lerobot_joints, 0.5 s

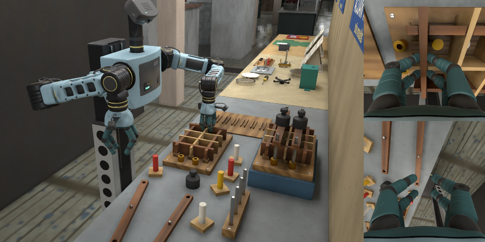R joints 90 115 -73 119 -81 106 -15, 273 -498 215, 0 0 -100, -94 -34 0, 26, tips 19 -21 131, 19 21 131, -19 21 131, -19 -21 131. L joints 76 32 -86 116 -103 93 -8, 379 64 68, 0 2 -100, 0 -100 -2, 5, tips 18 9 130, 19 -12 131, -19 -12 130, -19 10 130. Torso joints 683. Base. Camera 797 -1253 693, -36 85 -39, 92 39 0
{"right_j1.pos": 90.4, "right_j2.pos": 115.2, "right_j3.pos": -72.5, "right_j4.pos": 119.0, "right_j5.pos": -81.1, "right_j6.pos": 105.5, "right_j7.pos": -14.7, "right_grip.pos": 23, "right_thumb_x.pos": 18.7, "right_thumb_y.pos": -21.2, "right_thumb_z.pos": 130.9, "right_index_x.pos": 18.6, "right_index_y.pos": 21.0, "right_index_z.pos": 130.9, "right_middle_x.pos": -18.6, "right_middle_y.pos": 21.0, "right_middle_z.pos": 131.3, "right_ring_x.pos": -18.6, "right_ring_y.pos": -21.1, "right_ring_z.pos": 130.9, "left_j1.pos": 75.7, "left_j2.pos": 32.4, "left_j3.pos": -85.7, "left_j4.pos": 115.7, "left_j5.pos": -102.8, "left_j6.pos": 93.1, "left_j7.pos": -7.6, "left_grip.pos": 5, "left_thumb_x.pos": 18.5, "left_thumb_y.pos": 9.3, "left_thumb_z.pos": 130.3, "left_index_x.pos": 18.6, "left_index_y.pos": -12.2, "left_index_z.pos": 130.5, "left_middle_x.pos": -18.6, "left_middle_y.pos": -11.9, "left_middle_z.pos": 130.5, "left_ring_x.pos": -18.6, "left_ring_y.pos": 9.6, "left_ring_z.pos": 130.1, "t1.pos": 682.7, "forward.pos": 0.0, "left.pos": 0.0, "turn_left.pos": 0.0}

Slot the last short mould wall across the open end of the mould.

{"right_j1.pos": 90.2, "right_j2.pos": 115.0, "right_j3.pos": -72.5, "right_j4.pos": 119.1, "right_j5.pos": -81.0, "right_j6.pos": 105.4, "right_j7.pos": -15.0, "right_grip.pos": 25, "right_thumb_x.pos": 18.7, "right_thumb_y.pos": -24.2, "right_thumb_z.pos": 130.9, "right_index_x.pos": 18.6, "right_index_y.pos": 23.9, "right_index_z.pos": 130.8, "right_middle_x.pos": -18.6, "right_middle_y.pos": 24.1, "right_middle_z.pos": 131.3, "right_ring_x.pos": -18.6, "right_ring_y.pos": -24.1, "right_ring_z.pos": 130.9, "left_j1.pos": 75.2, "left_j2.pos": 32.4, "left_j3.pos": -86.1, "left_j4.pos": 115.5, "left_j5.pos": -103.5, "left_j6.pos": 92.5, "left_j7.pos": -7.7, "left_grip.pos": 0, "left_thumb_x.pos": 18.5, "left_thumb_y.pos": -7.3, "left_thumb_z.pos": 121.8, "left_index_x.pos": 18.6, "left_index_y.pos": 14.4, "left_index_z.pos": 115.0, "left_middle_x.pos": -18.6, "left_middle_y.pos": 15.0, "left_middle_z.pos": 114.0, "left_ring_x.pos": -18.6, "left_ring_y.pos": -15.9, "left_ring_z.pos": 113.6, "t1.pos": 682.8, "forward.pos": 0.0, "left.pos": 0.0, "turn_left.pos": 0.0}
